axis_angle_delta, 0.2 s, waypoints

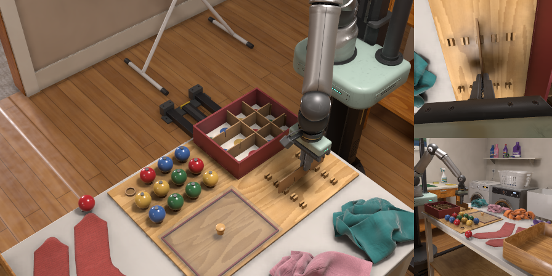R 463 276 67, 0 0 -100, 0 -100 0, 2. Base. Camera 1362 920 1275, -45 -53 -72, -76 65 -1

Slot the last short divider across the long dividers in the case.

position: 0.1 -0.1 4.1; rotation: 0.00 0.00 1.00 0.5; gripper: 0.0
